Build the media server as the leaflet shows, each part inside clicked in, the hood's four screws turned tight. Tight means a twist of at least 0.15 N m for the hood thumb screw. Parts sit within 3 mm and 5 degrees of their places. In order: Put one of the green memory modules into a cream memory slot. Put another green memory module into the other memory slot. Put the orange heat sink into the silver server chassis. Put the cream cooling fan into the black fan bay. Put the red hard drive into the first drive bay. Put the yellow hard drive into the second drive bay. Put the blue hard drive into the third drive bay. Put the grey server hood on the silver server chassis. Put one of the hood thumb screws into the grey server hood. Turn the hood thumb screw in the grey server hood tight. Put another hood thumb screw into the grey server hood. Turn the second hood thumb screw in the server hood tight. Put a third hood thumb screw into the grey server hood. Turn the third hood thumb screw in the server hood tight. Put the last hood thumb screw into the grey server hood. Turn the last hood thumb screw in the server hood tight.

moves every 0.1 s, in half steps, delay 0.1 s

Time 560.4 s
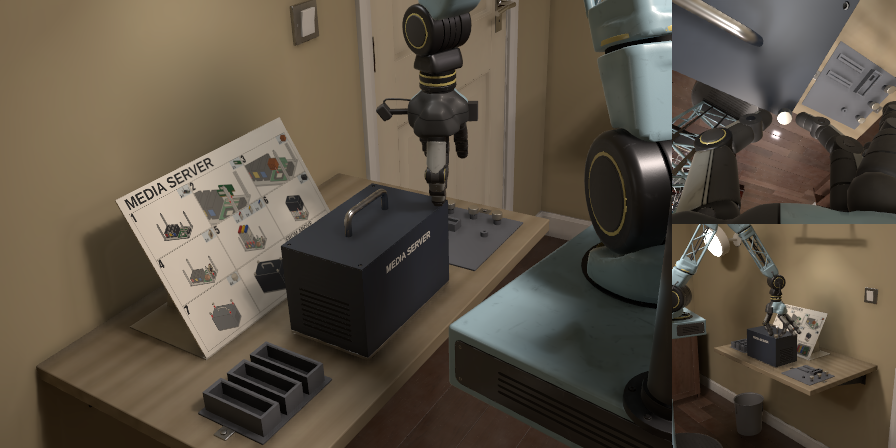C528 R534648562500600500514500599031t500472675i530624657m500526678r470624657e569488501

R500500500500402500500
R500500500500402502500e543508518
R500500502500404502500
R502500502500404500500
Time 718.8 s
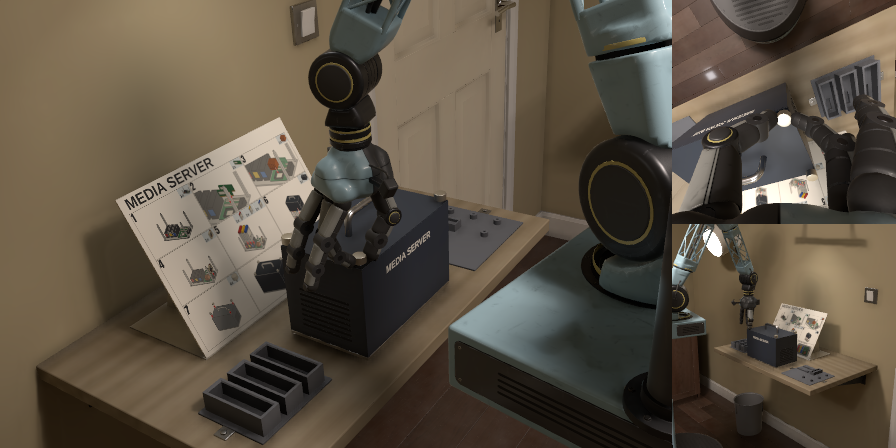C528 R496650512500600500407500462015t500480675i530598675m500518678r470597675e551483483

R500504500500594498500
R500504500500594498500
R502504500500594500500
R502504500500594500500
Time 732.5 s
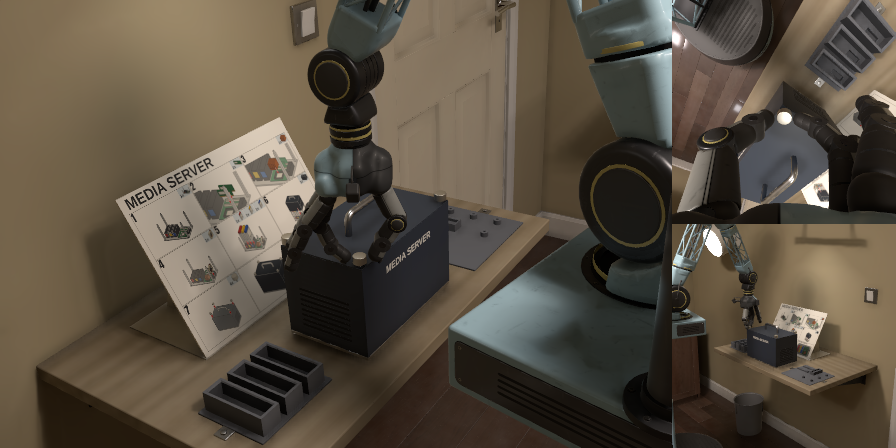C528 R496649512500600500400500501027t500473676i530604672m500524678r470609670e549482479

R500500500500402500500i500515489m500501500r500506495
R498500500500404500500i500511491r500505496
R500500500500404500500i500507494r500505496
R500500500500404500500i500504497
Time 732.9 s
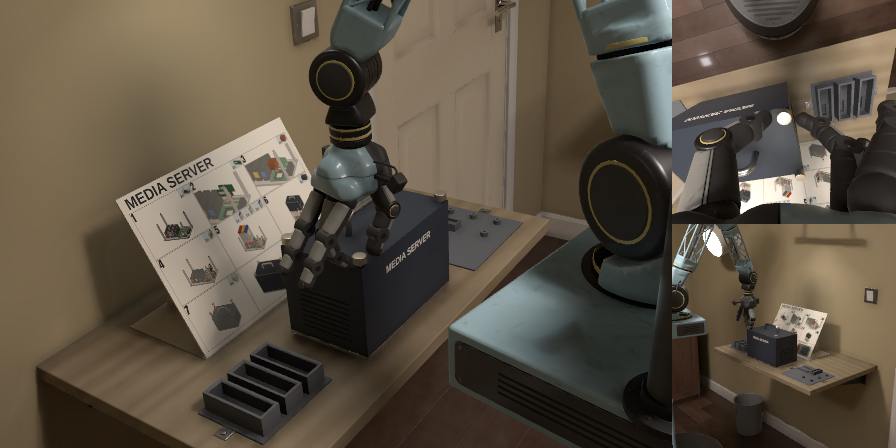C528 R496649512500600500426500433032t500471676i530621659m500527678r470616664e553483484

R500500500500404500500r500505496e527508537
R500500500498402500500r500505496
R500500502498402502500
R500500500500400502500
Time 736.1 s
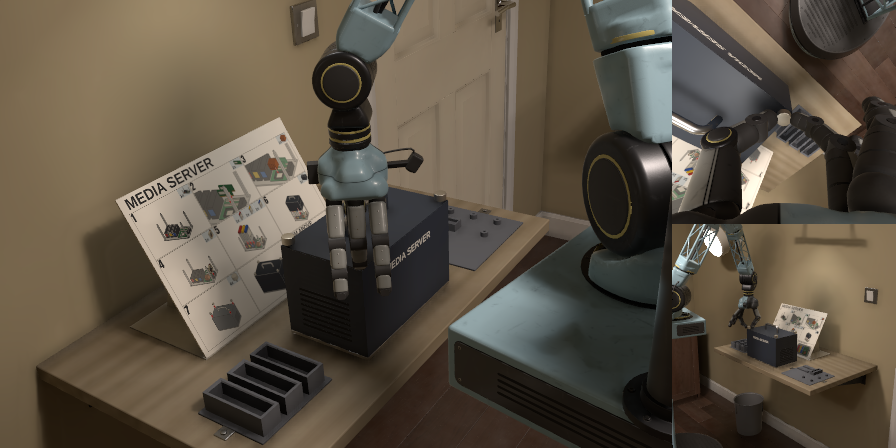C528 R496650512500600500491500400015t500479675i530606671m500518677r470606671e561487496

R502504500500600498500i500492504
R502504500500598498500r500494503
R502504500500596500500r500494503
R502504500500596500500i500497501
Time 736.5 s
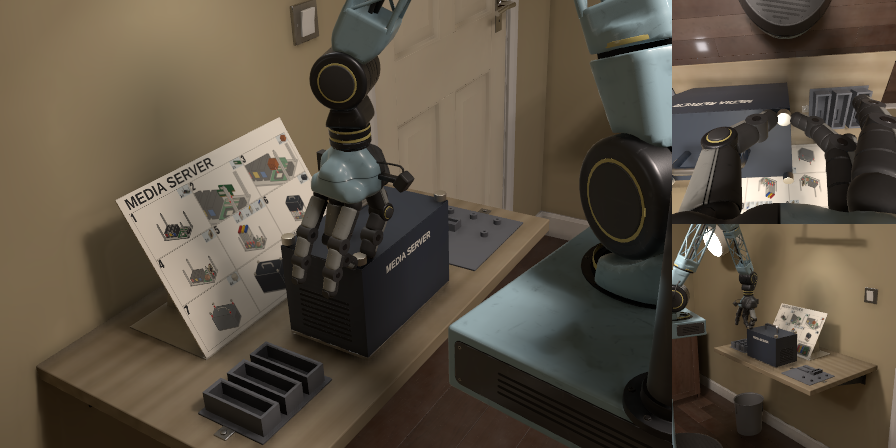C528 R496650512500600500425500434015t500479675i530597675m500518677r470599675e555484488

R502504500498596500500
R502504500498598498500
R502504500500598498500
R500504500500596498500
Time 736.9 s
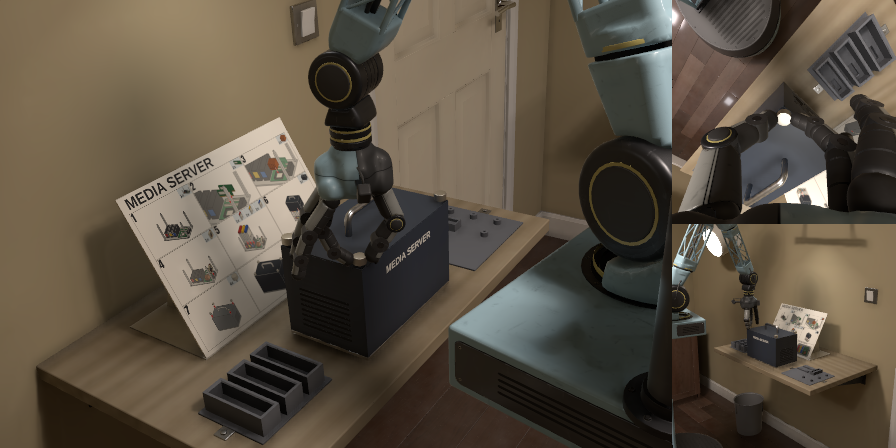C528 R496650512500600500400500502015t500479675i530595676m500518677r470595676e550483483

R502504500500596500500
R502504500500598500500
R502504500500576498500
R502504500500536498500
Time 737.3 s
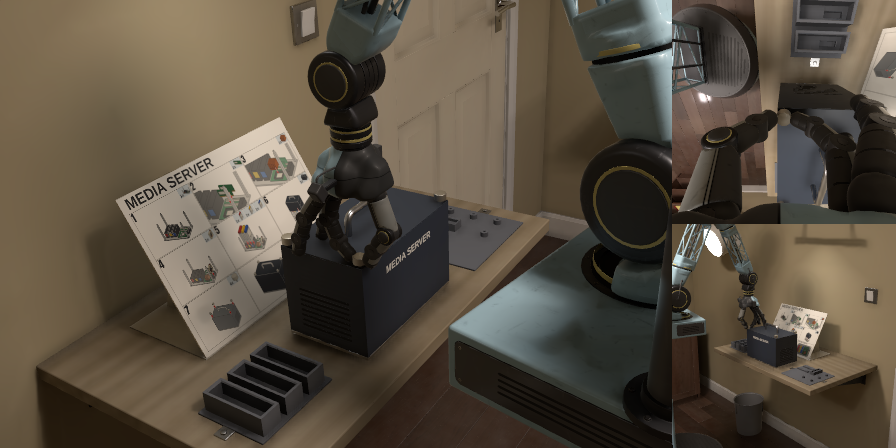C528 R496650512500600500426500568015t500479675i530595676m500518677r470595676e546482477

hold
hold
R500500500500496500500t500510496m500483493
R500496500t500503499m500494498
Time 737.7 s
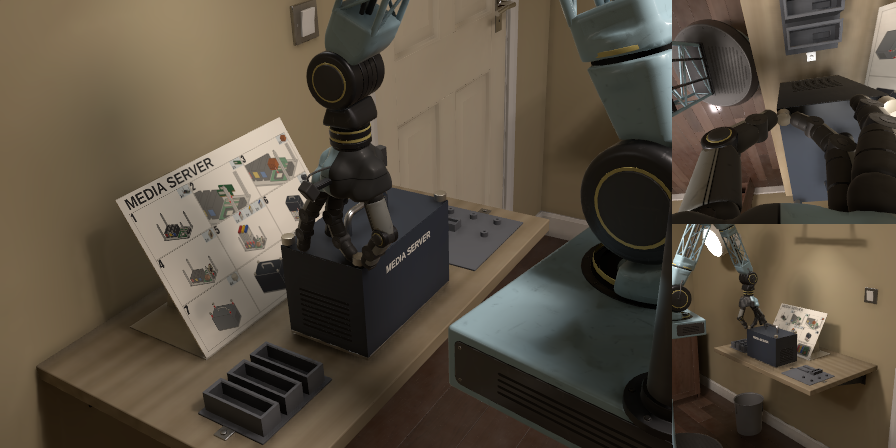C528 R496650512500600500433500574015t500479675i530595676m500518677r470595676e545482476

R502496500500492500500t500499500m500501500
R502496500500482500500
R500496500500450500500
R500498500500420500500t500499500m500500499
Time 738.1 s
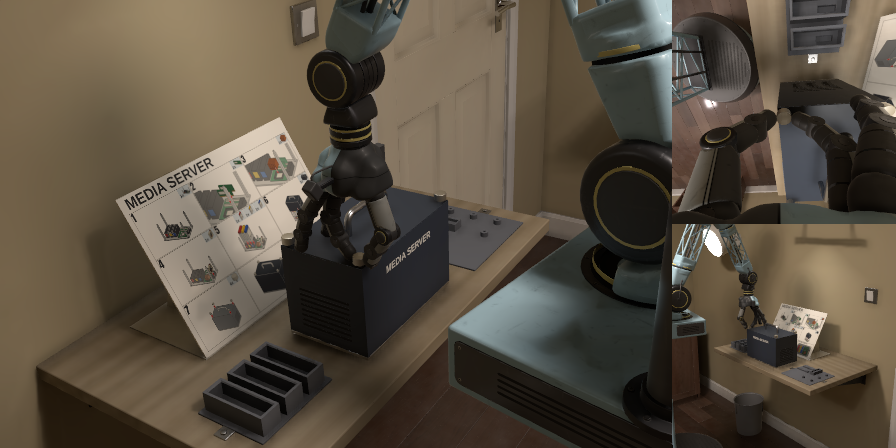C528 R496649512500600500424500565019t500478675i530595676m500520678r470595677e546482476

R500500500498406500500t500497500m500502500
R502500500498402500500t500494500i500510495m500506500r500510495
R500500500500402500500i500519489m500507500r500517491
R500500498500404502500i500520488m500505500r500519489e523504527
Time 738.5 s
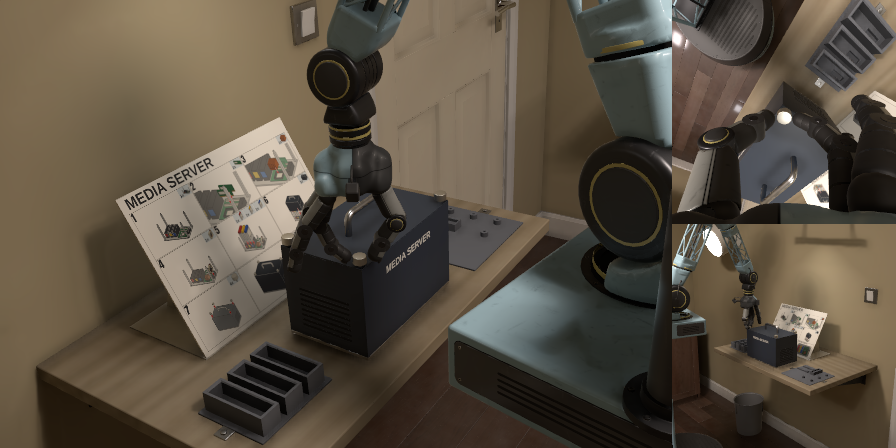C528 R496649512500600500400500500026t500474675i530599674m500523678r470599674e549483480

R500502498500404502500i500519487m500502500r500516489
R502502502500404500500i500513490r500512491
R500500500500404500500r500510492
R498498500500404500500i500505496r500507494
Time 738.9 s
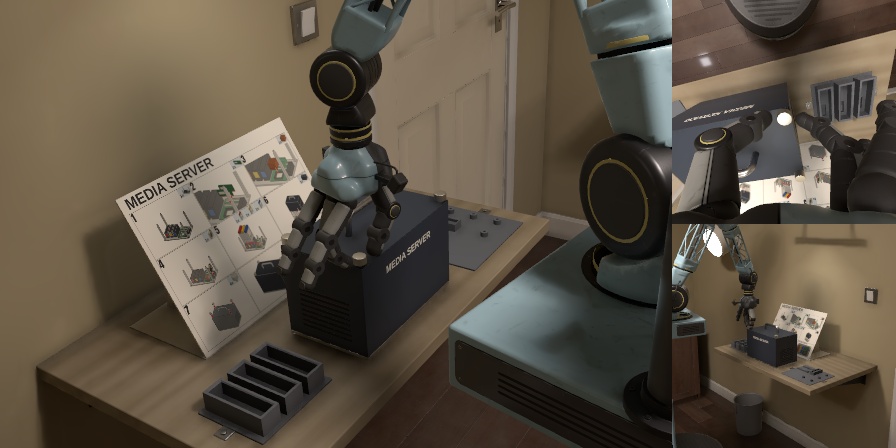C528 R496649512500600500426500433032t500472675i530621660m500527678r470619662e554483486

R500500500500404500500
R500500500500404502500
R500500500500402502500
R502500500500400500500
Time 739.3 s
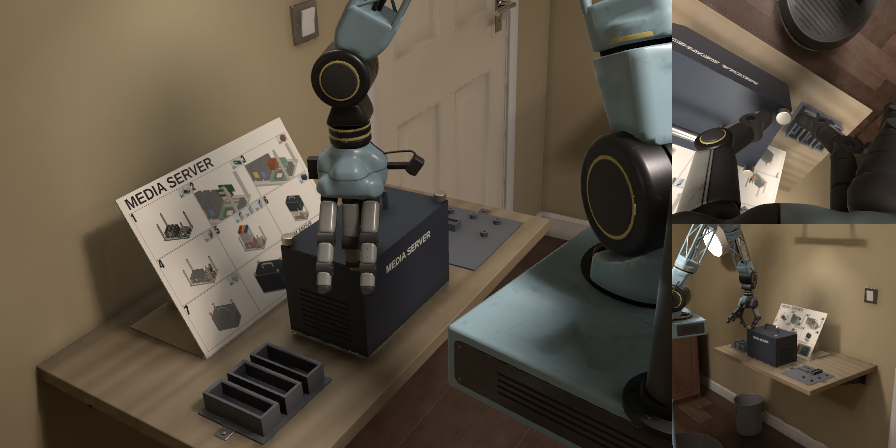C528 R496649512500600500491500400032t500472675i530625657m500527678r470624657e559485492

R500500500500400500500
R498500502500400502500
R500500500500400502500
R500500500500400500500
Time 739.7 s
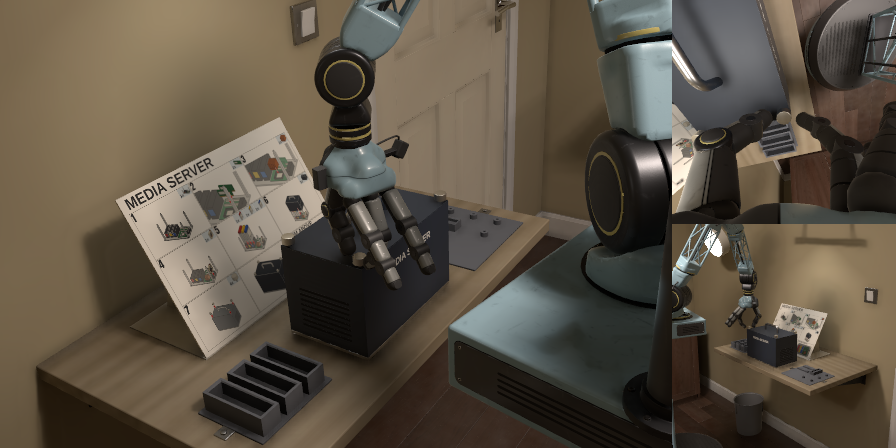C528 R496649512500600500563500422032t500472675i530625657m500527678r470624657e565488500

R500500498500400500500e538528553
R500500500500426500500
R500500500500468502500
hold
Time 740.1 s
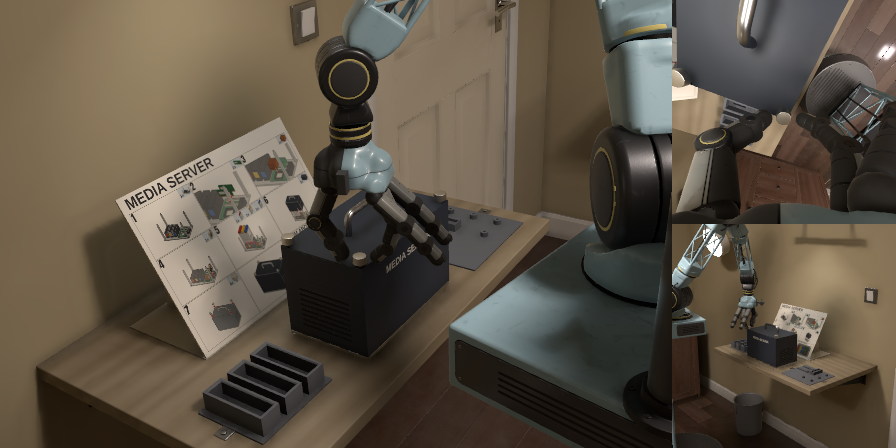C528 R496649512500600500596500471032t500472675i530625657m500527678r470624657e573493510

R500500498
hold
R502500502500500500500
Rt500501500m500499500
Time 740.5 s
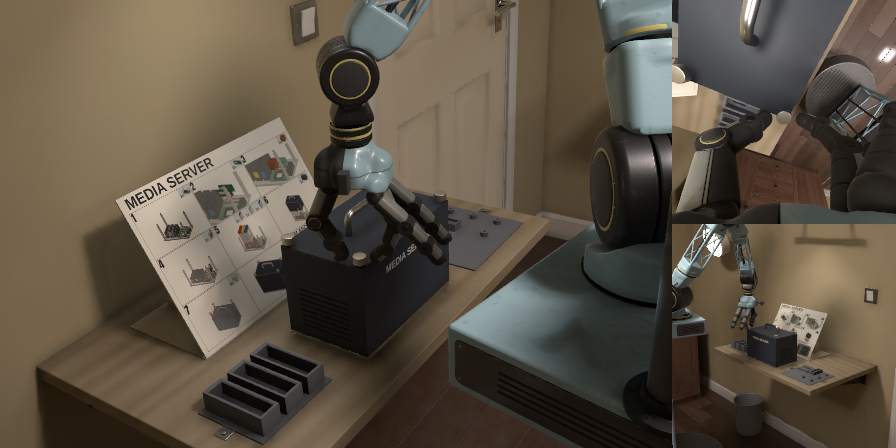C528 R496649512500600500597500474032t500472675i530625657m500527678r470624657e573494510

R500502500t500504500m500496500
R500504500500498500500
Rt500504500m500496500
R500502500500502500500t500504500m500496500
R500500500500502500500t500504500m500496500
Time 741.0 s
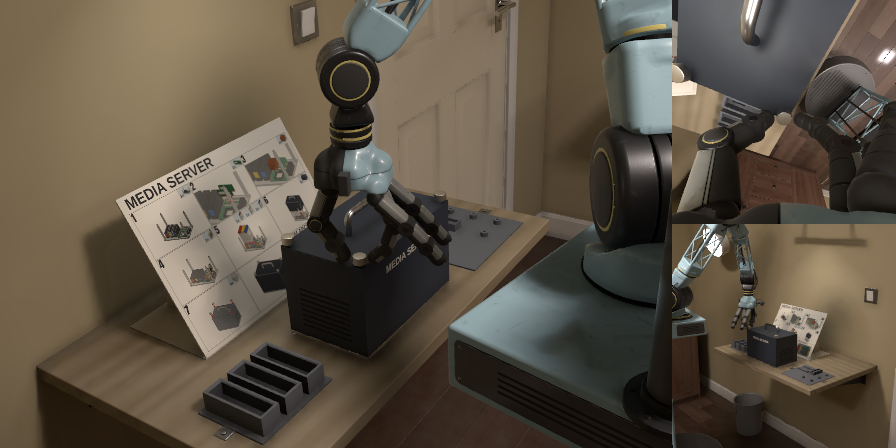C528 R496650512500600500597500475025t500475675i530625657m500523678r470624657e573494511

Rt500504500m500496500
Rt500504500m500500501
R502500500500508500500t500500501m500499500
R502502500500526498500t500505498i500496503m500490496r500497503
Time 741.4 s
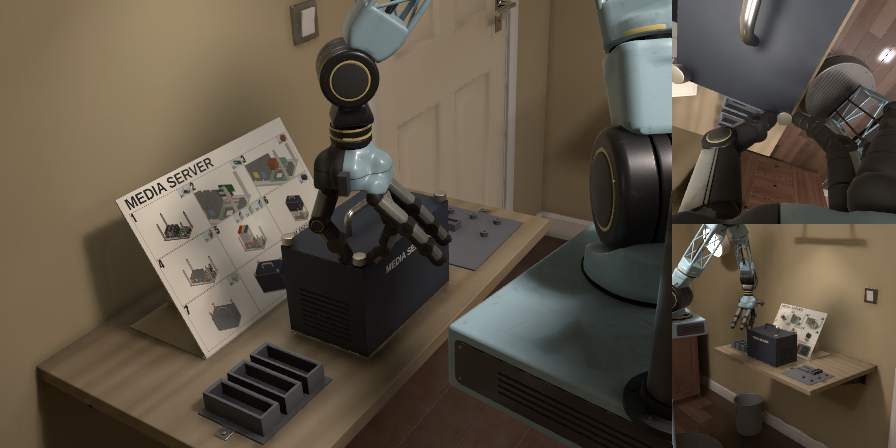C528 R496650512500600500596500473019t500478676i530625657m500521678r470624657e573494511

R500502500500548498500t500511495i500493506m500481492r500493506
R500502500500572500500t500515494i500493506m500478491
R500502500500592500500i500492506r500492506
R500502500500600500500i500492506r500492506
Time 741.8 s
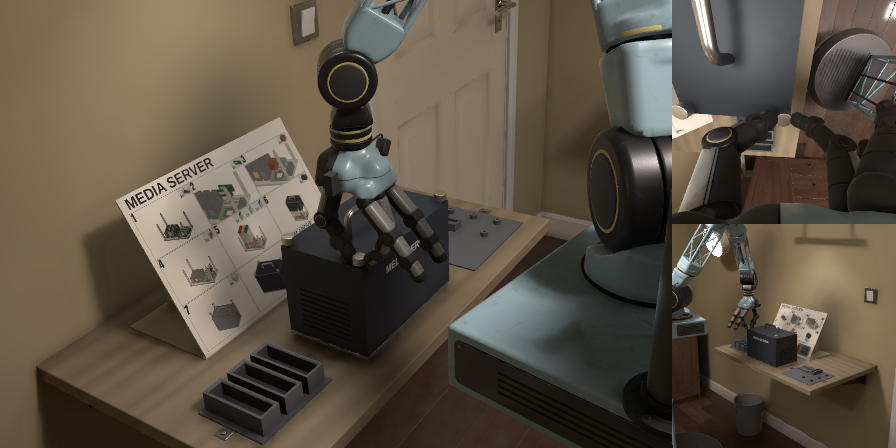C528 R496650512500600500576500435015t500479675i530618662m500518677r470618662e569491506

R500502500500602498500i500492506r500492506
R500502500500602498500i500492505r500492505
R500504500500602500500i500492505r500492505
R500502500500602500500i500492505m500478491r500492505
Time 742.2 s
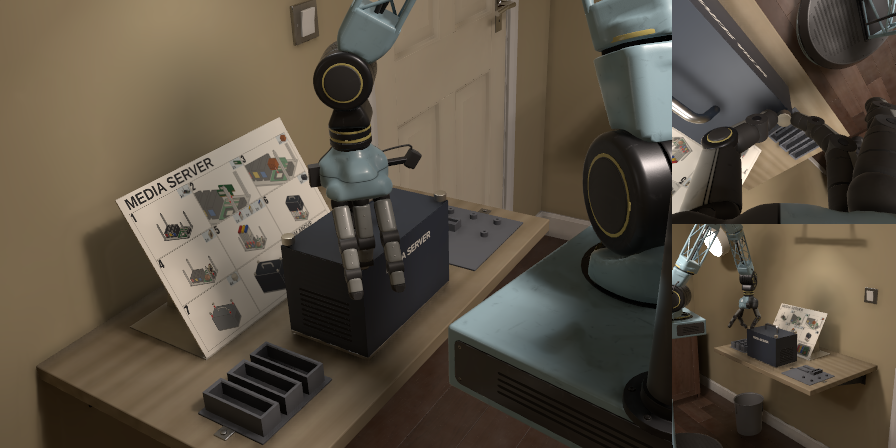C528 R496650512500600500509500400015t500480675i530608669m500518677r470609669e561487497

R500502500500602500500i500492505r500492505
R500504500500600498500i500492504
R502502500500598498500
R502504500500596500500
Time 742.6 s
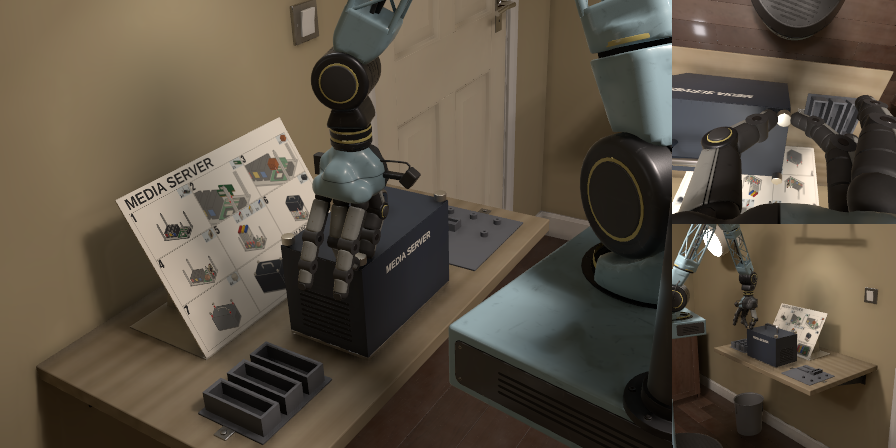C528 R496650512500600500437500423015t500480675i530599675m500518677r470600674e555484489

R500504500500596500500i500497501
R502502500500596498500
R502504500500596498500
R502504500500596500500
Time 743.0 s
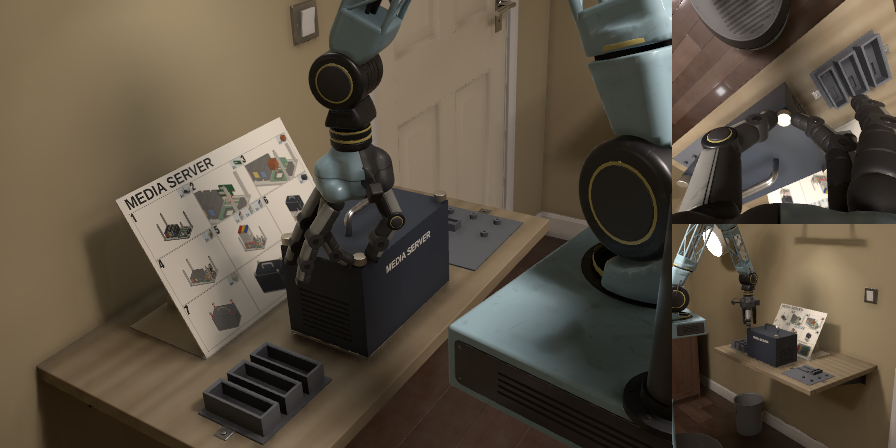C528 R496650512500600500403500476015t500480675i530596676m500518677r470600675e550483483

R502502502500598500500
R502504502498598498500
R502504500500596498500
R502504500500570500500
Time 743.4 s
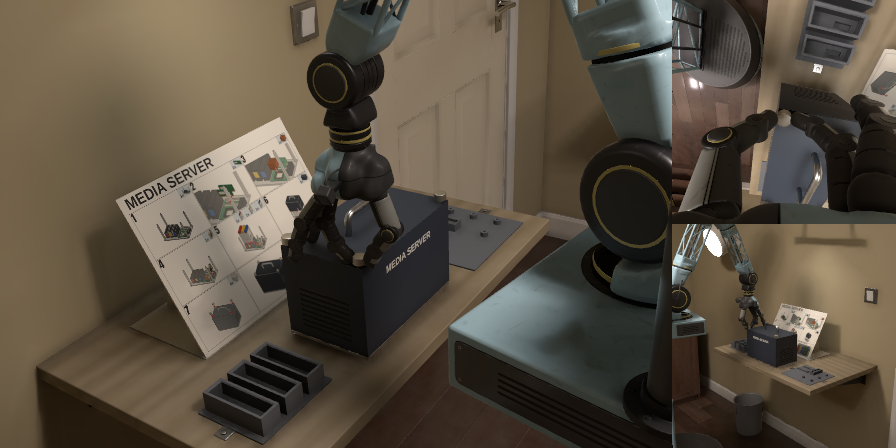C528 R496650512500600500417500556015t500480675i530595676m500518677r470600675e546483478

R502504500500532500500
hold
hold
R502500502500496500500t500510497m500485495
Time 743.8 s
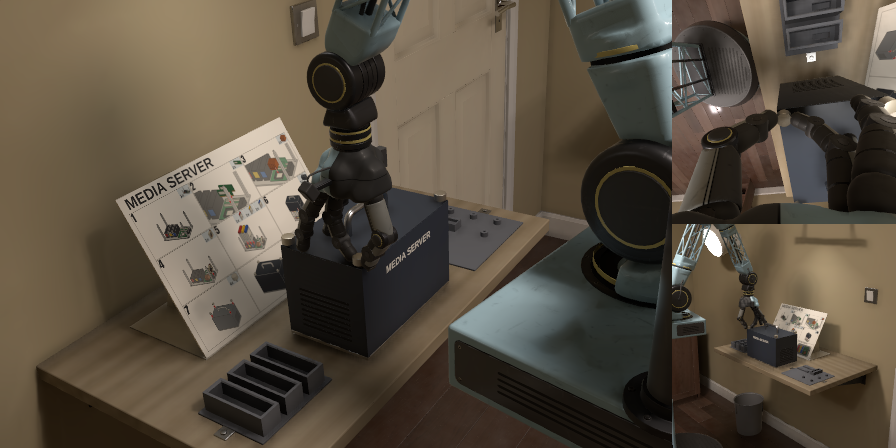C528 R496650512500600500433500574015t500480675i530595676m500518677r470600675e544482476

R502496502500494500500t500503499m500495499
R502494500500490500500t500500499m500501500
R502496500500482498500t500500499
R502498500500450500500t500500499m500500499
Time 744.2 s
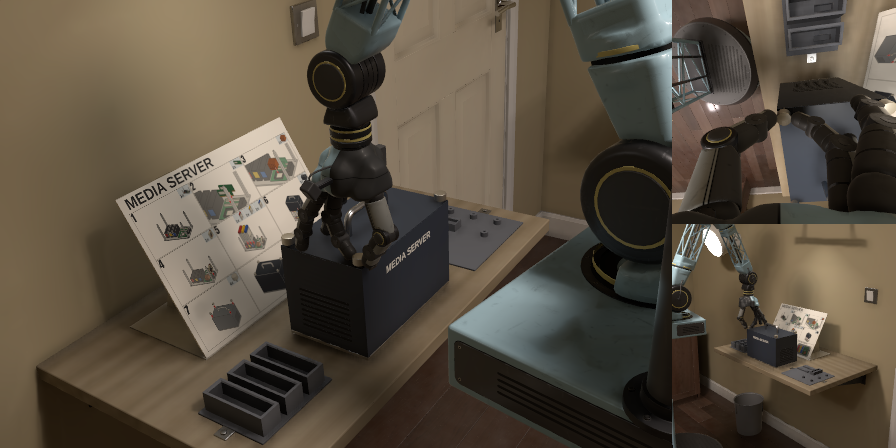C528 R496649512500600500429500571018t500478675i530595676m500520678r470600675e545482475

R500498500500418500500t500499500m500500499
R502500502500406500500t500496500m500503499
R500500500500404500500t500493500i500511494m500505500r500509494
R500500500498404500500t500494501i500517491m500506501r500514491
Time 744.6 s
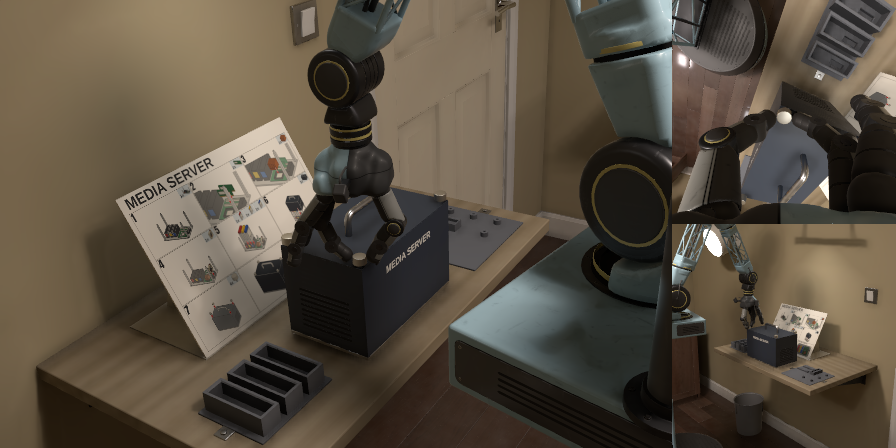C528 R496649512500600500402500519022t500476675i530595676m500522677r470600675e548482478

R502500500498404500500i500517490m500504501r500515490
R500500500500404500500i500515490r500516489
R500500498500404502500i500513490r500512491e527506528
R500500498500404502500i500510492r500509493
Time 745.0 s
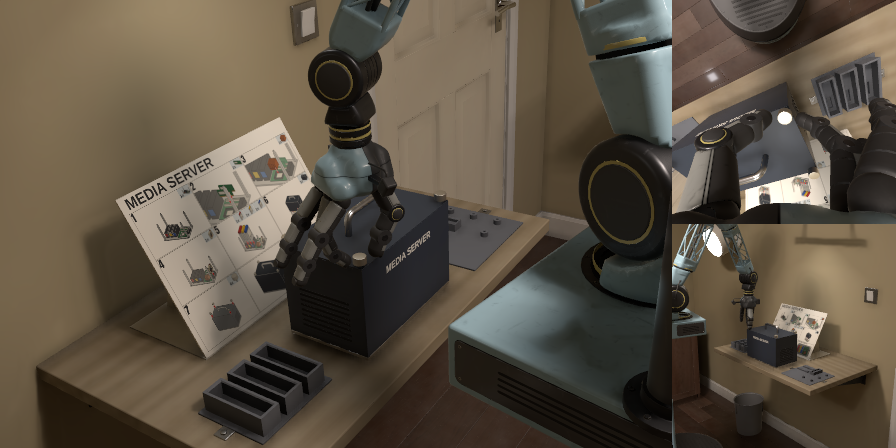C528 R496649512500600500415500448031t500471676i530615664m500526678r470618663e552483483

R502500502500404500500i500507494
R500500502500404500500i500504497
R498500500500402502500r500501499
R500500500500400502500
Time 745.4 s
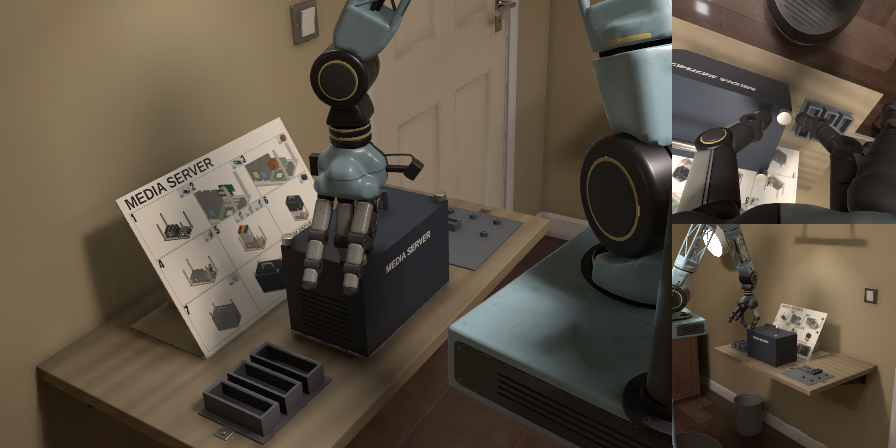C528 R496649512500600500472500404031t500471676i530624657m500526678r470624658e557484490

R500500500500400500500
R500500500500400500500
R500500500500400502500r500502498
R500500500500400502500
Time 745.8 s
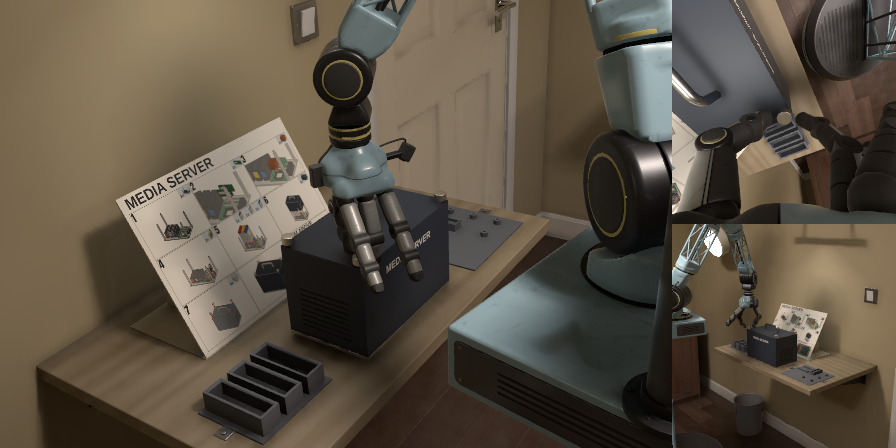C528 R496649512500600500547500412031t500471676i530625657m500526678r470623659e563487497

R500500500500400500500
R500500500500400500500
R500500500500426502500
R500500500500468502500
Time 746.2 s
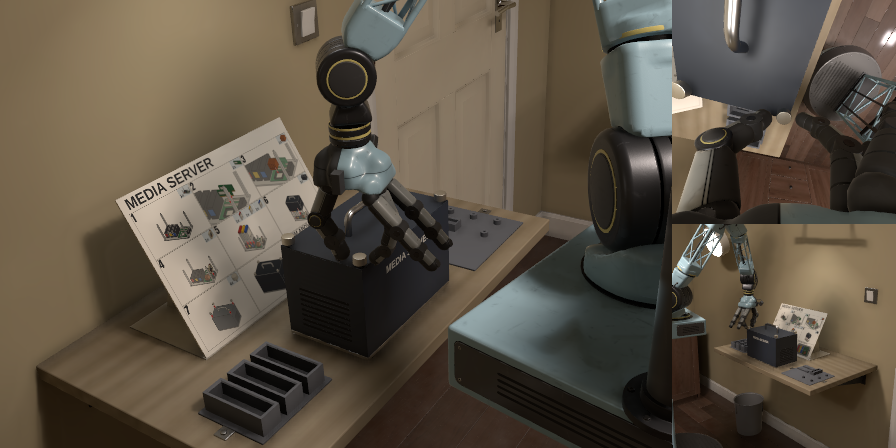C528 R496649512500600500594500467031t500471676i530625657m500526678r470623659e571492507

R498500498500494500500
hold
Rt500501500r500502498
R502502500500500500500t500504500m500497500
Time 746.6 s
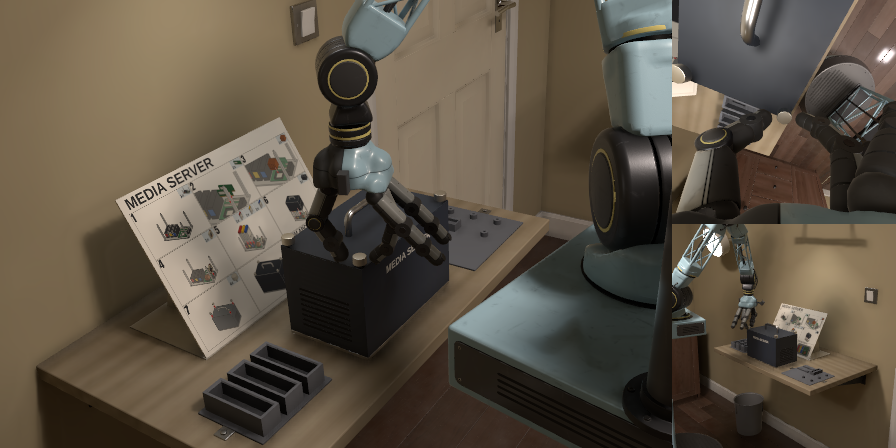C528 R496649512500600500597500474031t500471676i530625657m500526678r470623659e572493509

R500504500500498500500t500505500m500496500
Rt500505500m500496500
R500502500500502500500t500505500m500496500
Rt500505500m500496500
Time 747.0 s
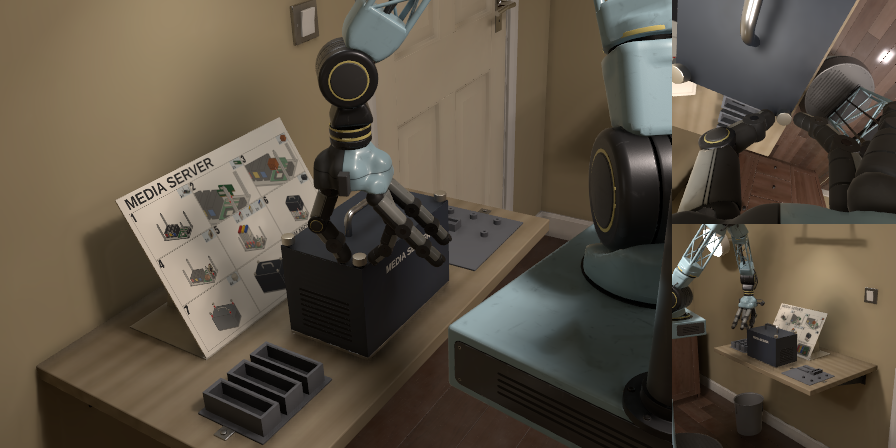C528 R496650512500600500597500475023t500476676i530625657m500523678r470622660e572493510

R500500498500498500500t500505500m500496500
R500500500500500500500t500500499m500496500
R500500500500504500500t500504499m500496499
R500500500500518500500t500509496i500494505m500487495r500499500
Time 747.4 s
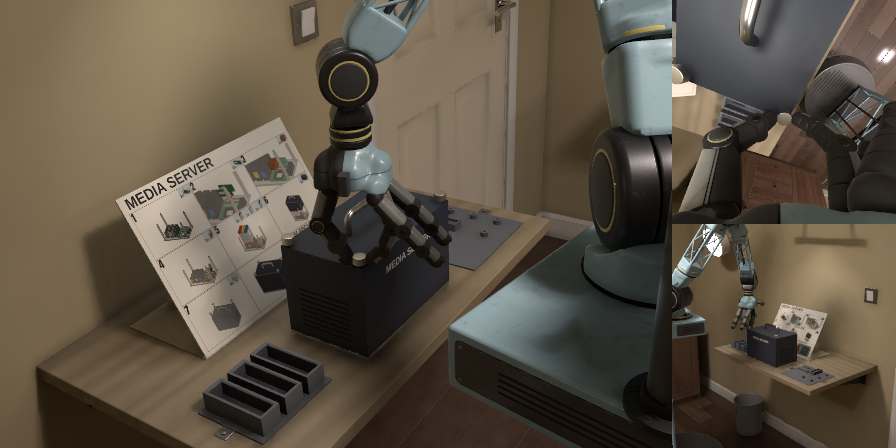C528 R496650512500600500597500474018t500478676i530625657m500520678r470622660e572493510

R500502500500536500500t500515494i500493506m500480491r500495504
R500502500500560500500t500516494i500493506m500478491r500492506
R500502500500582500500i500492506m500478491r500494505
R500502500500596498500i500492506r500496503
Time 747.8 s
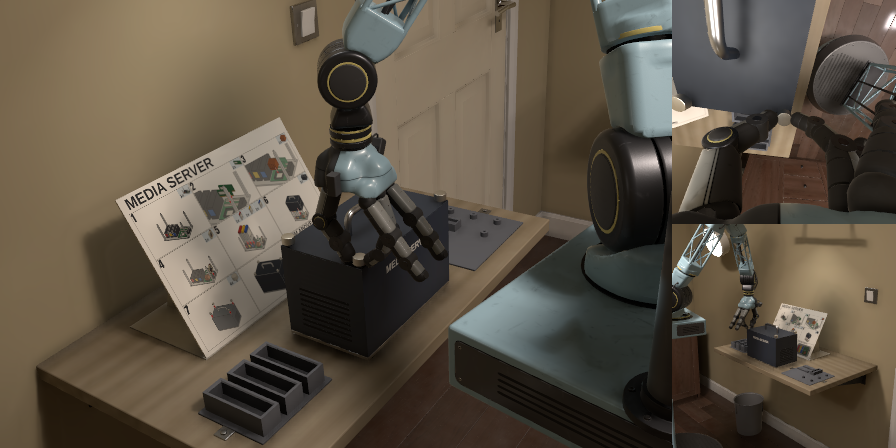C528 R496650512500600500582500442015t500480675i530618663m500519677r470612667e569491506

R500502498500600498500i500492506r500498501
R500504500500602500500i500492505
R500504500500602500500i500492505r500498501
R500504500500600498500i500493504r500496503
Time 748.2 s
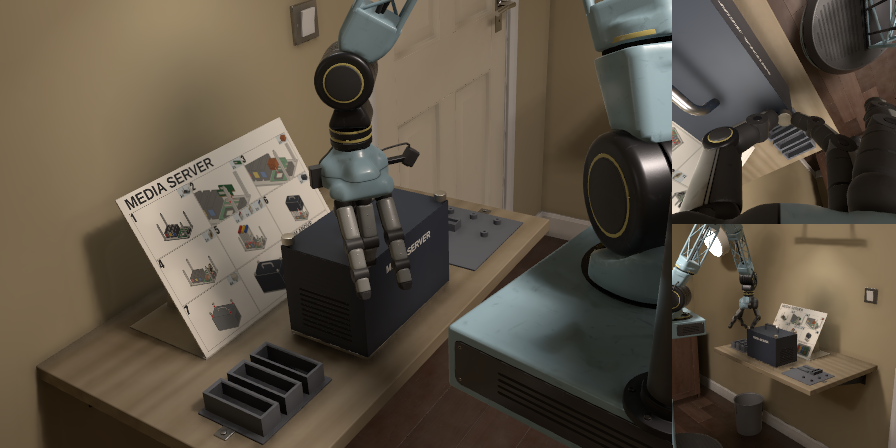C528 R496650512500600500519500402015t500480675i530608670m500519677r470608670e562487497

R500504500500600498500i500493504r500494503
R500504500500600500500i500494503r500496502
R500504500500602500500i500495502r500499500
R500504500498600500500i500496502r500497501
